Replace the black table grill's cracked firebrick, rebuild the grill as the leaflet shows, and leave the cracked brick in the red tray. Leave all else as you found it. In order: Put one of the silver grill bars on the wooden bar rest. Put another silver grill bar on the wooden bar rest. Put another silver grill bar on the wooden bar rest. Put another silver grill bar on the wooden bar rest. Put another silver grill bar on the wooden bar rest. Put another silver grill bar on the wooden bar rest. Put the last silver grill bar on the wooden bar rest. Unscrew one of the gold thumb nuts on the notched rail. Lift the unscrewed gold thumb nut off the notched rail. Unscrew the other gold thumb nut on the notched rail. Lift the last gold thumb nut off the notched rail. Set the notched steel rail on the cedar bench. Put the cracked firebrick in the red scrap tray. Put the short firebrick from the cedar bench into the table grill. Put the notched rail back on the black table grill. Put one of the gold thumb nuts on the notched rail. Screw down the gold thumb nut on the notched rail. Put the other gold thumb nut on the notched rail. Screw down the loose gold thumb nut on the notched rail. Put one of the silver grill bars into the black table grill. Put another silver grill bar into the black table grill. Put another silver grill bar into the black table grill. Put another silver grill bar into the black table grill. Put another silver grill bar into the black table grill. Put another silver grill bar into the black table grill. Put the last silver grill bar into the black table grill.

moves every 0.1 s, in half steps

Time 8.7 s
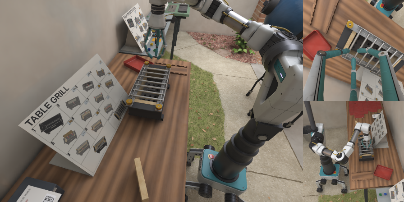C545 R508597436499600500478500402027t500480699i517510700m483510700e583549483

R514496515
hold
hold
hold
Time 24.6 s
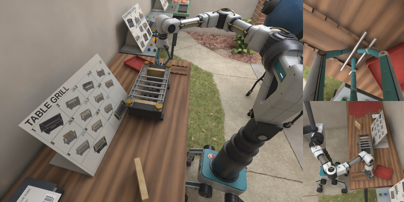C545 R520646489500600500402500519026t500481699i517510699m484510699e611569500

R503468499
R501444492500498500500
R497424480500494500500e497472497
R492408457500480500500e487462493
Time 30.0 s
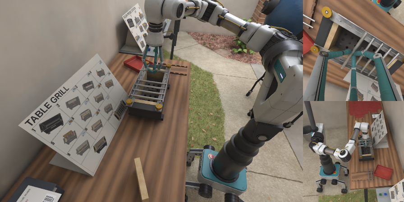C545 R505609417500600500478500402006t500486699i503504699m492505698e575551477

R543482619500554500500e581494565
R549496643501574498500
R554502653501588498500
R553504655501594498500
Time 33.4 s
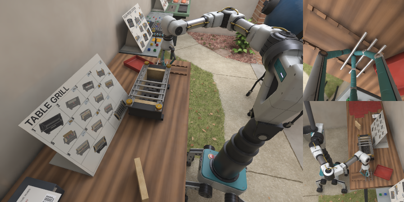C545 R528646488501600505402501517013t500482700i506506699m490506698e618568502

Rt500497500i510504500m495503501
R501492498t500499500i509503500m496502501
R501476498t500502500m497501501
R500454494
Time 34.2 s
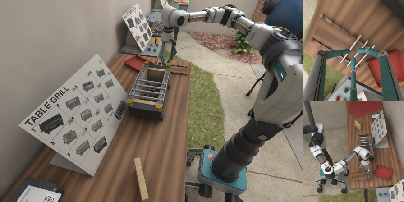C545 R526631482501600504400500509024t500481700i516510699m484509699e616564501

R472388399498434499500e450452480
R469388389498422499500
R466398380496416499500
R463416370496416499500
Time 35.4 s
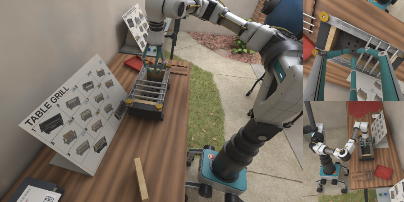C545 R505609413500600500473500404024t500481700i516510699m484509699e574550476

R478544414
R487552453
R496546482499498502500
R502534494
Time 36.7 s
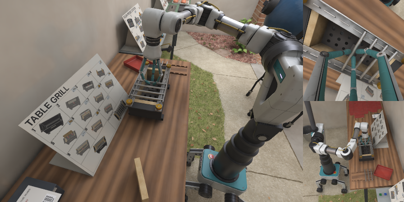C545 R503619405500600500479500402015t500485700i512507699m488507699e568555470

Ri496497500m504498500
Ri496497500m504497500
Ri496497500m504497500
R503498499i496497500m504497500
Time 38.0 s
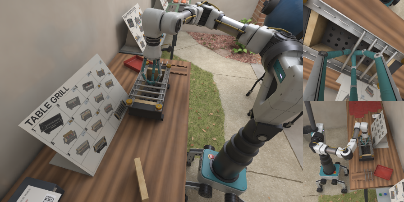C545 R503619405500600500479500402006t500484699i505504699m495504699e568555470

R501486496
R501472496
R501454496
R502444501i494496498
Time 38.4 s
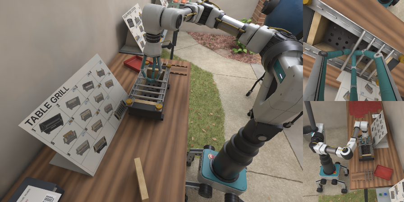C545 R503614405500600499479499402006t500484699i505504699m495504699e568554470

R509440516501502498500e514470507
R519442541500506500500e528472523
R536460577500524500500e554482551
R550480611500542500500e579500577
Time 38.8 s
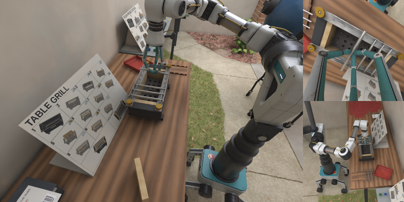C545 R506606414500600500472500404006t500484699i505504699m495504699e572549473

R561496634501562498500e596508587
R564502644501574498500e604508584
R565502646501582498500e610508577
R564502644500584500500
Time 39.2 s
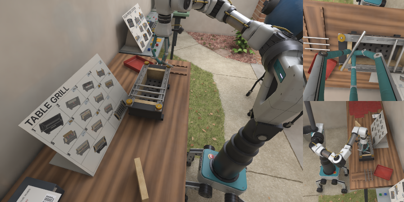C545 R517606438500600499434499425006t500484699i505504699m495504699e590550488

R563504646501584498500
R564508644501584498500
R561524639503584499500
R559548632503584499500e604532541
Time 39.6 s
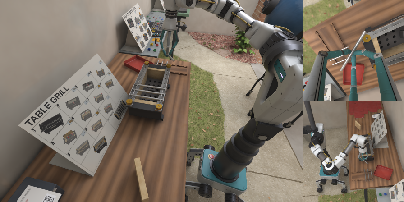C545 R527609463500600499406500465006t500484699i505504699m495504699e608554498

R552580612503582499500e590540532
R544606596501580498500e576548525
R536618579501570498500e565548519
R532614566502554501500
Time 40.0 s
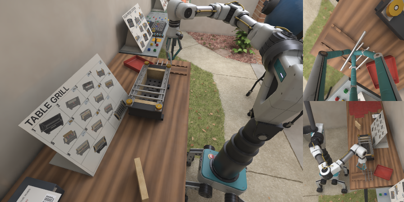C545 R534625479501600499400501506006t500484699i505504699m495504699e622561502

R523594549502534501500
R517574529
R507544515
R505522504
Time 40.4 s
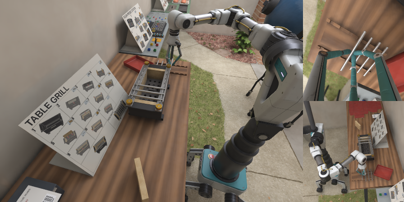C545 R537640486501600499402501520006t500484699i505504699m495503699e627566503

hold
hold
hold
R498510499
R496522499499500502500
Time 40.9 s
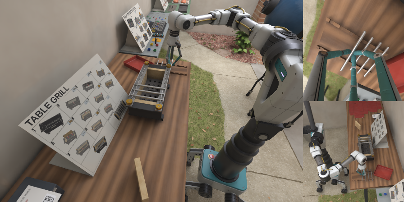C545 R537641486500600500402500520006t500484699i505504699m495503699e627566504

R496532499
R498530499
R501520498
hold
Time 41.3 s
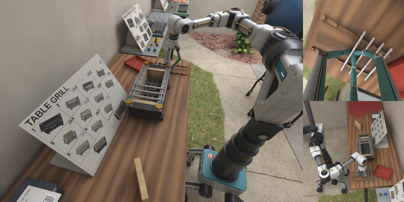C545 R536646486500600499402500520006t500484699i505504699m495503699e627568504

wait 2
Rt500502500i497498499m503498499
R501496498t500499500i500499500m501500500
Ri501500500m499500500
Rt500499500i502501500m499501500
Rt500498500i502501500m498501500
Rt500497500i503501500m497501500
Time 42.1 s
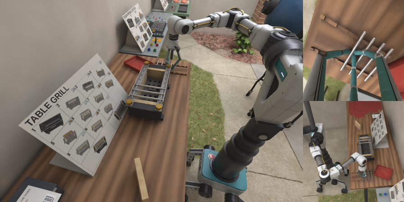C545 R536646486500600499402500520010t500482699i507505699m494505699e627568504

Rt500495500i508504500m492504500
Rt500497500i508504500m491505500
R501490496t500500501
R501474496t500503500
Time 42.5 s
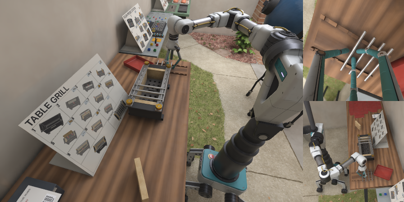C545 R536646486500600499402500520025t500478699i515509699m484509699e627568504

R500452494500498500500t500503500i501501500m499500500
R496428482
R487410464500490500500e476470496
R475394434500470500500e455460490
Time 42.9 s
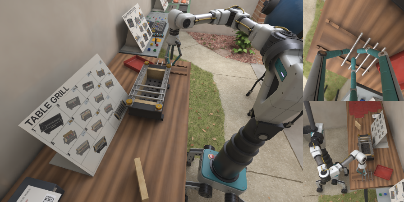C545 R535636484499600499402499519025t500481699i516510699m484509699e626565503

R465386407501450498500e440450485
R459378390501432498500
R456384378501422498500
R452404366500418500500
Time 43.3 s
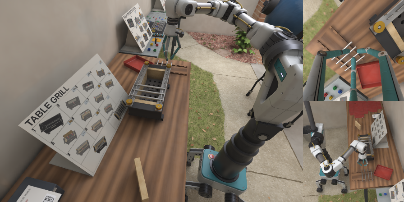C545 R529617467500600499401500484025t500481699i516510699m484509699e614557500

R447430356500416500500
R442458346500416500500e391470448
R440478341500416500500e388476439
R439492336500416500500
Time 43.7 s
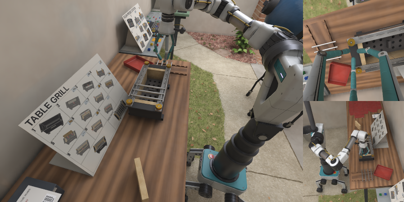C545 R519608443500600500421500439025t500481699i516510699m484509699e595551491

R439496336500416500500
R440498334499416502500
R441500339499420502500e395502407
R443508344499436502500e403500402
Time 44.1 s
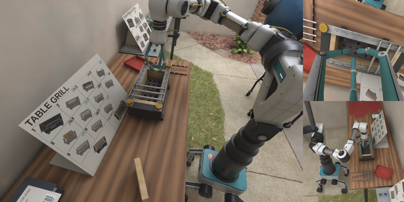C545 R508608415500600500459500409025t500481699i516510699m484509699e575550476

R450520361499454502500e420504410
R465540401499474502500
R482554443
R494550476
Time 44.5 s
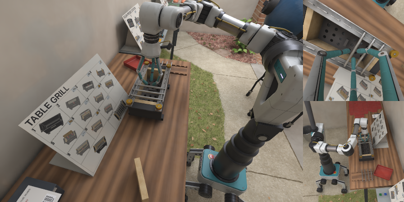C545 R501613396500600500479501402025t500481699i516510699m484509699e563551463

R500538494
R501518496
R503510497
hold
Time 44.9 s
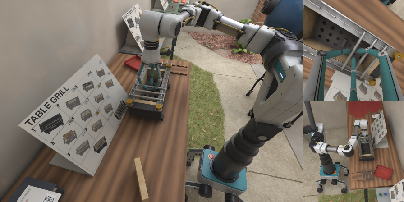C545 R501618396500600500480500402025t500481699i516510699m484509699e563554463

R501500498
hold
hold
Rt500504500i497498500m503498500
Rt500505500i496497500m504498500
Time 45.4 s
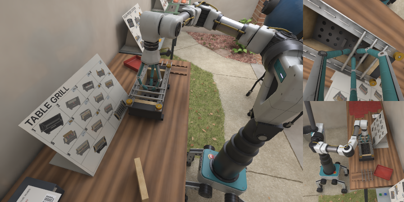C545 R501619396500600500479500402021t500484699i514509699m485508699e563554463

Rt500505500m504498500
Rt500505500i496498500m504498500
Rt500500501i496498500m504498500
Rt500499500i496497500m504497500
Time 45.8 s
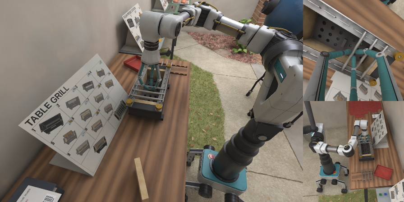C545 R501619396500600500479500402013t500486700i510506700m490506700e563554463

Ri496497500m504497500
Ri496497500m504497500
Ri495497500m505497500
Ri495497500m505497500
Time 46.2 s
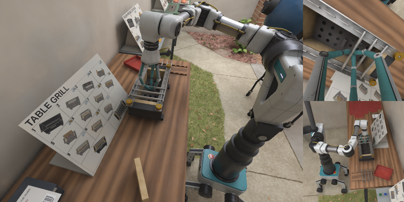C545 R501619395500600500479500402007t500484700i506504700m494504700e563554463

Rt500504499i497497498m504497498
Rt500508498i493495496m507495496
hold
Rt500508498i493495497m507495497
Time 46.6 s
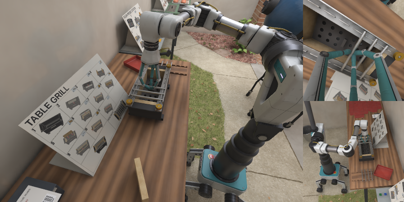C545 R501619396500600500479500402005t500485700i505504699m495504700e563554463

hold
hold
R501486496
R501472496
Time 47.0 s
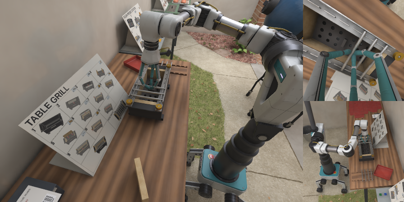C545 R501619396500600500479500402005t500486700i505504699m495504700e563554463

R501454496
R504444499
R512438515500502500500
R521442537500506500500
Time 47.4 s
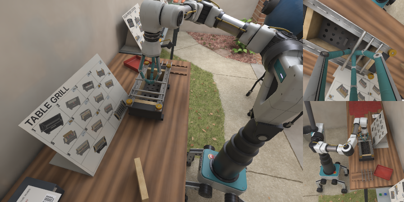C545 R501610396500600500479500402005t500486700i505504699m495504700e564551463

R539460575500518500500e551484559
R555480607501534498500e574494584
R566494630501552498500e593500597
R573500636499564497500e605506599
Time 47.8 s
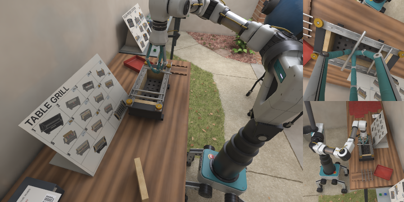C545 R511606415500600500459500409005t500486700i505504699m495504700e575548475

R572502638501570498500e609508592
R574502639501574498500e614512585
R574502639501574498500e617516576
R574502639501574498500e618520568
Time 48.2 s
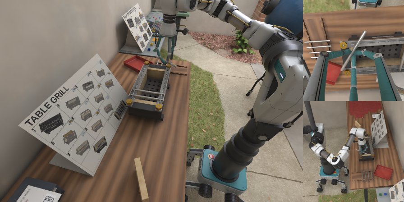C545 R521607437500600499428499431005t500486700i505504699m495504700e594550490

R572502638501574498500e620518557
R571506636503574499500e620520549
R570524631503574499500
R566550623503574499500
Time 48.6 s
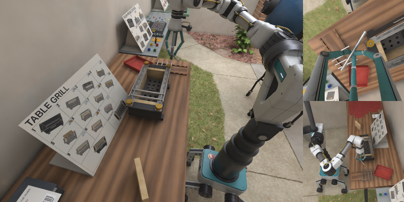C545 R535609463500600499404500473005t500486700i505504699m495504700e615553500

R555584607501574498500
R547608589500570500500
R540618572502558501500
R535612561502544501500
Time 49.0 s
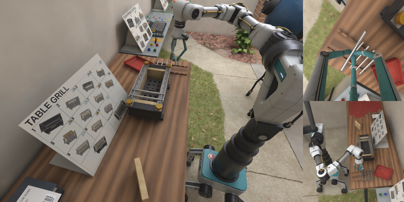C545 R543628479500600499401500512005t500486700i505504699m495504700e629562504

R525594543502528501500
R516572527e525516502
R509544512e516508502
hold
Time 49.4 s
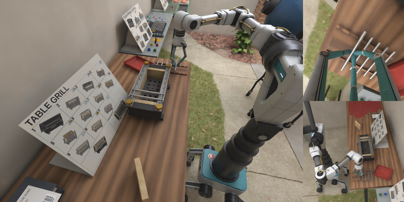C545 R545640484500600499402500521005t500486700i505504699m495504700e635566504

R503504499
hold
hold
hold
R499510497503500499500
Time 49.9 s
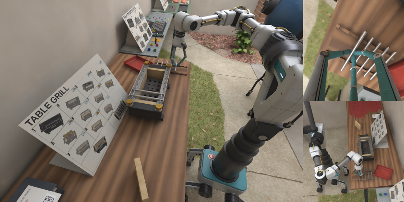C545 R545640484500600500402500520005t500486700i505504699m495504700e635566504

R498522499504502499500
R498532499
R498530499
R501520498
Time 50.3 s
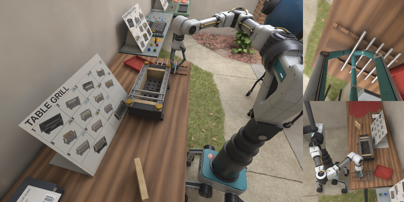C545 R545646484500600501402500521005t500486700i505504699m495504700e634568504

hold
hold
hold
Rt500506498i495496498m505496498
R501496496t500502499i502500499m498500499
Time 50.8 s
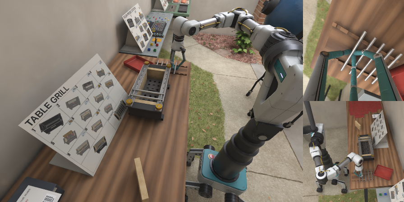C545 R545646484500600502402500521005t500486700i505504699m495504700e634568504

Rt500497500i509504500m491504500
Rt500495500i511505500m489505500
R501496498t500495500i511505501m489505501
Rt500498500i504502500m496502500
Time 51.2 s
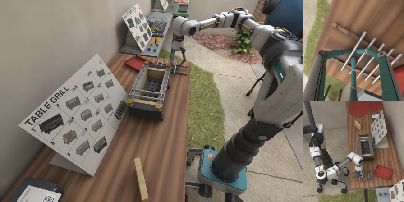C545 R545646484500600501402500521024t500481700i516509700m484509700e634568504

hold
hold
R501478496
R501456496
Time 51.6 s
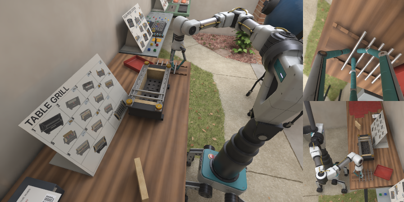C545 R545645484500600501402500521026t500481700i517510699m483510700e634568504

R496430486500498500500
R487414470500494500500
R474400442500480500500
R462388416501464498500e438456491
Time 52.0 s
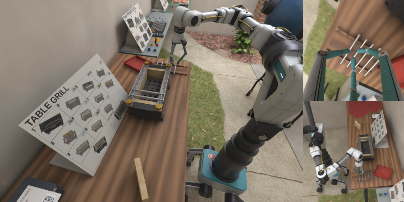C545 R543633481500600501402499517026t500481700i517510699m483510700e631565504

R456382397501446498500e422450485
R451382387501434498500e412444479
R446398377498426499500e402450471
R441418367498424499500e394456462
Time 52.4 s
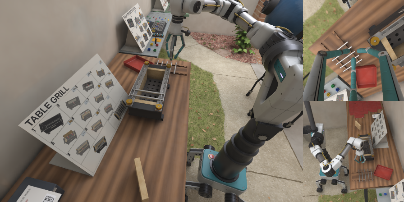C545 R533612460499600501403500477025t500481700i517510699m483510700e616555500

R436448356498424499500e385466455
R433472349498426499500e381478447
R432490346498426499500e380486438
R430496344498424499500e379488427
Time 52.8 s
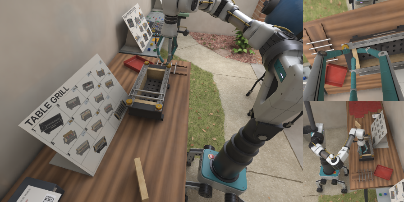C545 R523607438500600501419500442025t500481700i517510699m483510700e595550491

R430498344498424499500e382494420
R431496342497424501500e385498410
R431498342499426502500e391498402
R432498344499430502500e396502393
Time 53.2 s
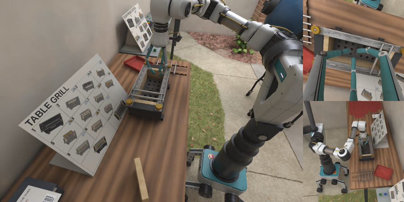C545 R509607408500600500457500410025t500481700i517510699m483510700e575548475

R434506351499444502500e405504390
R440518364499460502500e419510395
R459538400499478502500
R475552440
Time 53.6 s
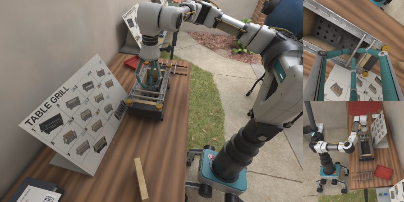C545 R500612387500600500479500402025t500481700i517510699m483510700e560549457

R490550475
R499540491
R501522496
R503510497500500500500
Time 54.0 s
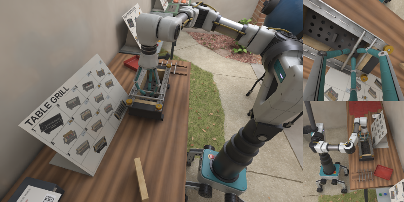C545 R499618386500600500479500402025t500481700i517510699m483510700e558554456

hold
R501500498
hold
hold
Rt500506500i496498500m504497500
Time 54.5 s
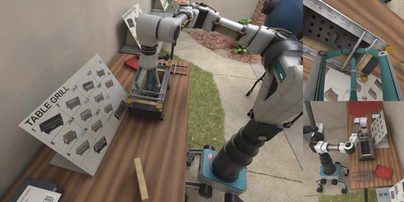C545 R499619386500600500479500402025t500481700i517510699m483510700e558554456

hold
Rt500506500i496498500m504498500
Rt500500499i496498500m505498500
Ri496498500
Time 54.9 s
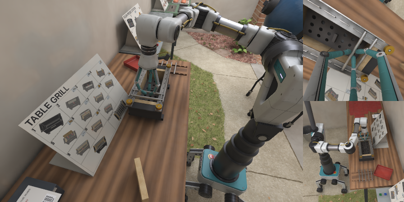C545 R499619386500600500479500402014t500485700i511507699m489507700e558554456

Ri496497500m504497500
Ri496497500m504497500
Rt500499500i496497500m505497500
Ri501500500m501499500
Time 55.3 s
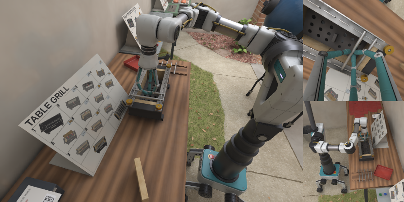C545 R499619386500600500479500402009t500484699i507505700m493505700e558554456

Rt500505499i496497498m504497498
Rt500507498i494496497m506496496
Ri493496497
Rm505496498
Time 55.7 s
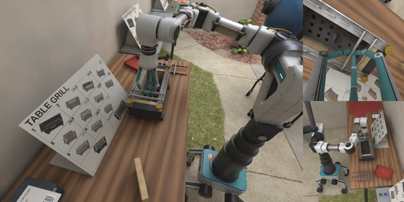C545 R499619386500600500479500402006t500485699i506504699m495504698e558554456

Ri495496498
hold
hold
R501486498
